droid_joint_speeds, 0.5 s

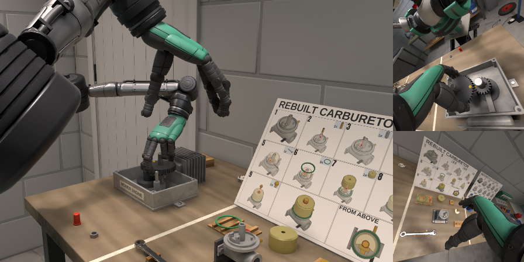R joints 151 34 -85 100 -83 97 -113, 483 -56 308, 0 0 -100, 100 0 0, 96, tips 15 -12 123, 21 106 124, 4 106 125, -13 107 122, -28 104 102. L joints 134 56 -113 78 137 -109 -112, 497 315 85, -2 2 -100, 74 68 0, 76, tips 14 -1 125, 24 -92 126, 6 -92 125, -10 -42 56, -22 -42 51. Torso joints 116. Base. Camera 362 -630 419, 23 94 -24, 97 -24 1

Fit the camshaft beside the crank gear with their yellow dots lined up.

[0.00, 0.00, 0.00, 0.00, 0.00, 0.00, 0.00, 0.00, 0.000, 0.000, 0.000, 0.000, 0.000, 0.000, 0.000, 0.000, 0.000, 0.000, 0.000, 0.000, 0.000, 0.000, 0.000, -0.04, 0.02, 0.00, 0.02, -0.02, 0.05, 0.01, 0.37, 0.000, 0.000, 0.000, 0.000, 0.000, 0.000, 0.000, 0.000, 0.000, 0.000, 0.000, 0.000, 0.000, 0.000, 0.000, 0.000, 0.000, 0.000, 0.000]
